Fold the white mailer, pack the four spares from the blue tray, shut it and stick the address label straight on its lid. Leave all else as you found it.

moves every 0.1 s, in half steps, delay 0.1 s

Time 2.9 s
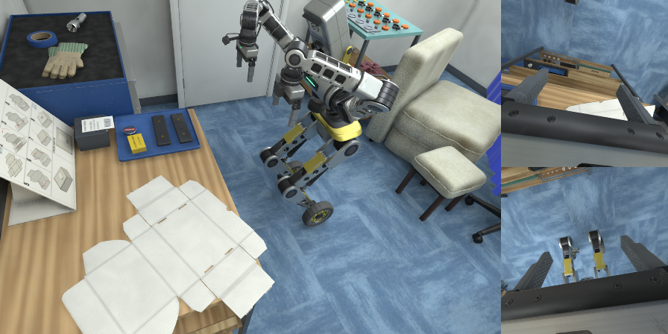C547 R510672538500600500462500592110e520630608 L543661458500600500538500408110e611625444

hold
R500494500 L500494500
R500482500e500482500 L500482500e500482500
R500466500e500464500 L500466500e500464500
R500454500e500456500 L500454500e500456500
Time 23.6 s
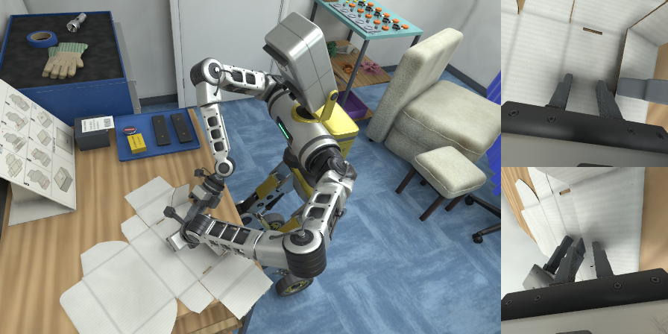C547 R471718382452571449549570552026e478630459 L462725373461585535568501573039e541648323

R501486506509492477500
R512482516510490471500
R519482523512490467500e492478543
R521488523512490467500e482494546
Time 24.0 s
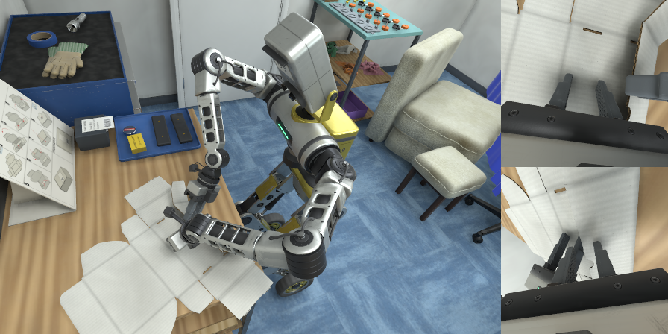C547 R472715384468581451556557559030e479624464 L462725373461585535568501573039e541648323

R521492523512490465500
R524498521510490465500
R522504521510492465500
R518508518512494467500
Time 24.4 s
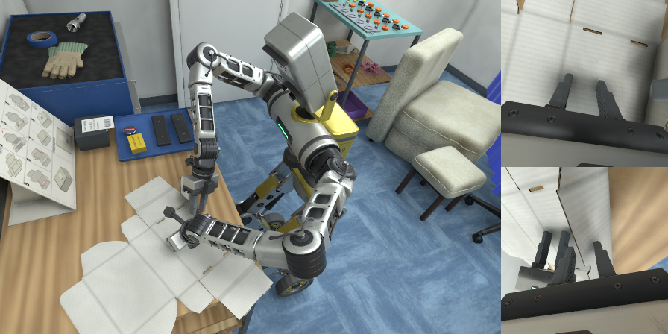C547 R477713389494590457564536567030e474626473 L462725373461585535568501573039e541648323

R514510516512496469500
R509512511510496471500
R507512509510496471500
R509510509512498471500
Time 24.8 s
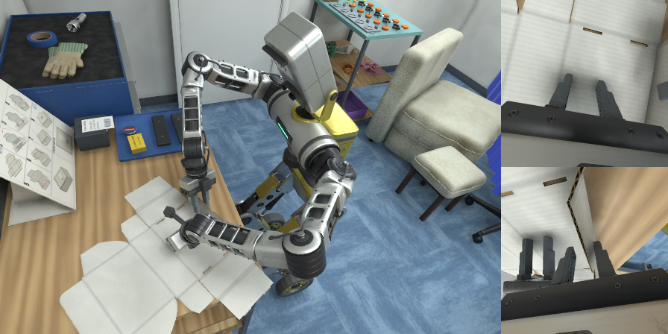C547 R480715393516592465568515572030e468636479 L462725373462585535568501573039e541648323

R509508509509500473500
R505504507506500483500
hold
hold
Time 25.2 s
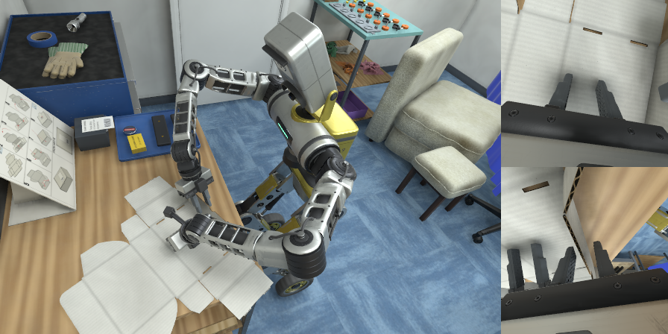C547 R482716395531591471569500573030e466644479 L462725373462585535568501573039e541648323

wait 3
R498504500
hold
R498504500
hold
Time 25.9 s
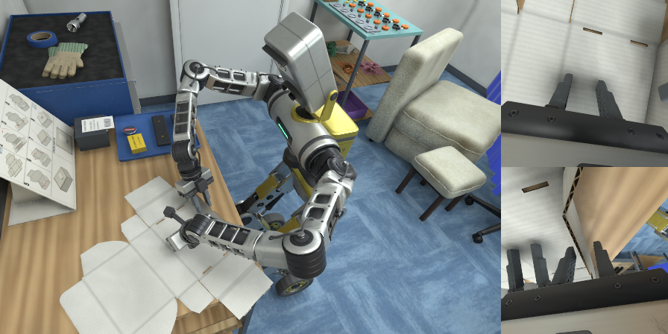C547 R482716395531591471569500573030e466644479 L462725373462585535568501573039e541648323

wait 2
R498502498
R498502498500500500470 L506528503
L502512500
L498490498
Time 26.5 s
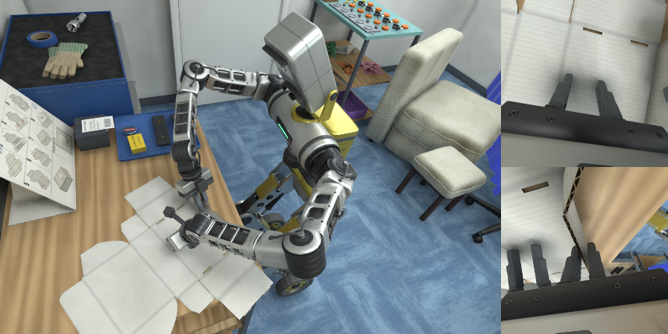C547 R482716394530591471569500573003e466644479 L462725373462586535568501573039e541648323

L498454498
R500500502500502500500 L499422494498502500500e518464498
R507494511500512498500 L507436463496510499500e532478490
R513488522499522496500 L513462427494520501460e541504481
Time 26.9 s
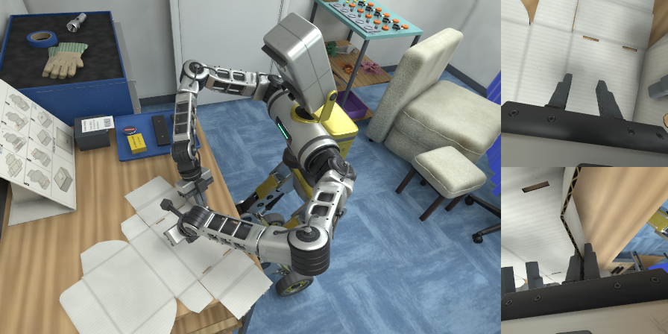C547 R482716395530591471570500572003e466644479 L462714371464587534570501572040e543644323

R517484526499526494500 L518478409494524501500e541516479
R517482526499526494500 L518486408494524501500e537516482
R517482526499526494500 L518500408492524501500
R517484528501526494500 L518516408492524501500
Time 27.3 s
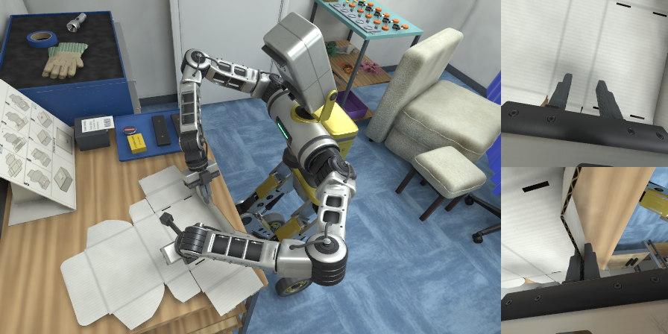C547 R486712400527589464583498556003e466638486 L466710352469588536581505558031e552646319

R517484528501526494500 L517526411492524503500
R517486526499524494500e515462526 L517532415492522503500
R512488520499520496500e514468518 L512528435494518501500
R508492513500512498500e509482511 L507520459496512499500
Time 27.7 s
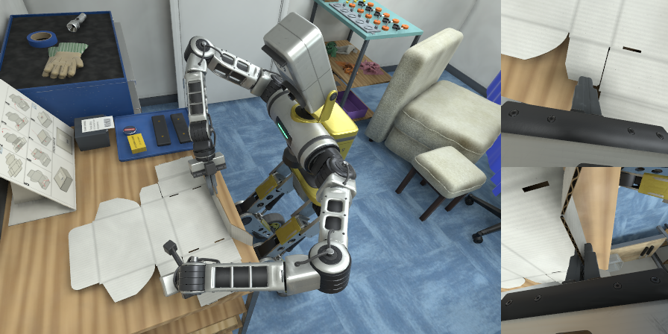C547 R489709406524588459591495541003e469630493 L470715335473590536589509545000e555651318

R503496506500506498500 L503510480
R502500502 L501504494498502500500
hold
hold
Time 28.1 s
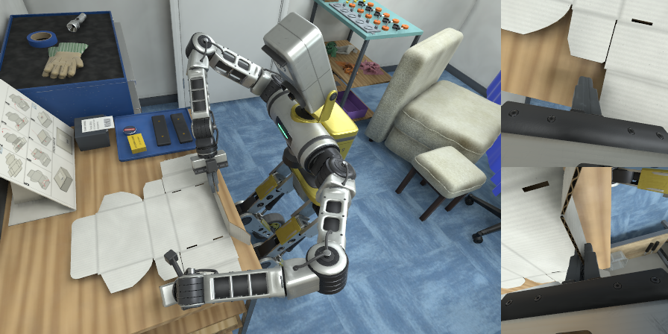C547 R490708408522588458593493535003e470628495 L471717329476590535592509539000e554652318

hold
hold
R500498500
R502498500
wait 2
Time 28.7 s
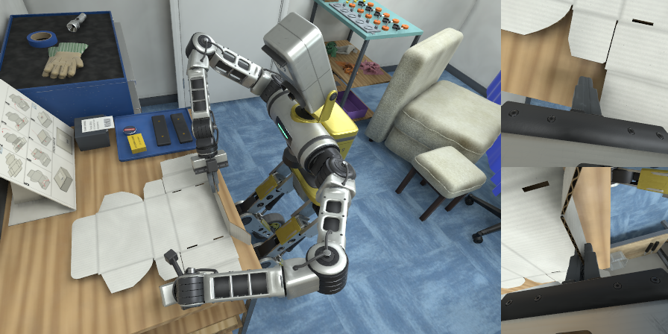C547 R490708408522588458593493535003e470628495 L471717329476590535591509539000e554652318

hold
L492522517515500506500
L484540534527500511500
L483536538523500509500
R500502500 L486516534513500506500
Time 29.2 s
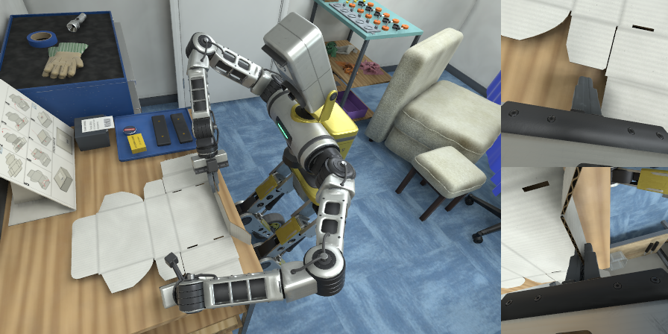C547 R490708408522588458593494535003e470627495 L469722333472585544591509540000e553656318

R502510500499500504500 L493504525
R502522500501500506500 L497500512502500500500
R504526497501498506500 L499498508
R504528499501498506500 L497498506
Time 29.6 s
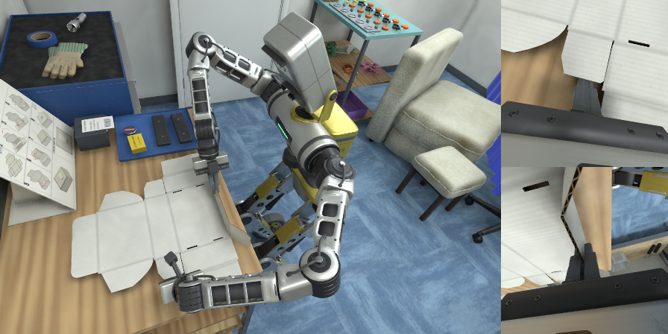C547 R490710408520589459594495535003e470626493 L467724338470582549591509541000e552658318

R504528499501498506500 L497498506
R504526499501498506500 L497494508
R504516499 L494478517498500500500
L490462529496500499500e494472503
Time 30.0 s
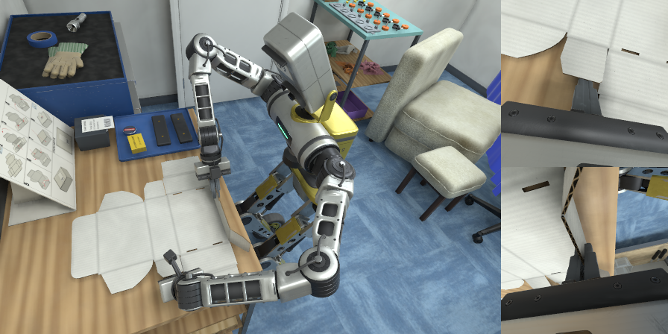C547 R491716407515590460594500535003e472625487 L466723339470582549591508541000e552658318

L485458542490500497500
L482464548485500494500
L479478552483500494500
L479490554483500494500
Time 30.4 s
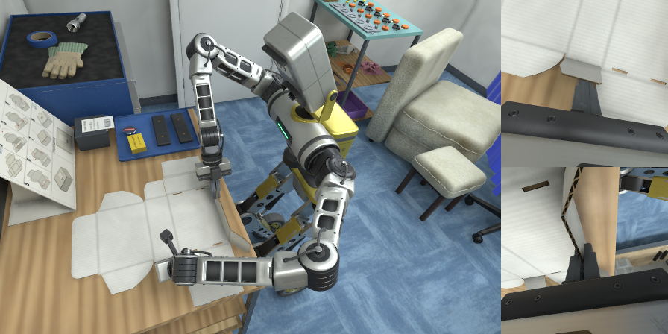C547 R491716407514590460594500535003e472624487 L463715347472586543591509540000e549651320

L481502552483500492500
L480512550481500492500
L482524546477500491500
L485532538475500491500
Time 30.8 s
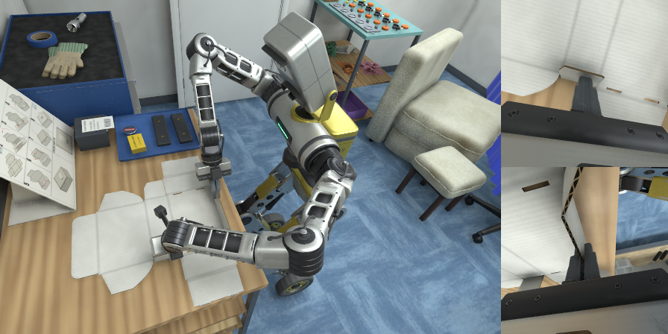C547 R491716407515590460594500535003e472624487 L459715359477592531592509539000e539646325

L488538529477500493500e448482542
L491538521479500493500
L495532511485500494500
L497528508490500497500
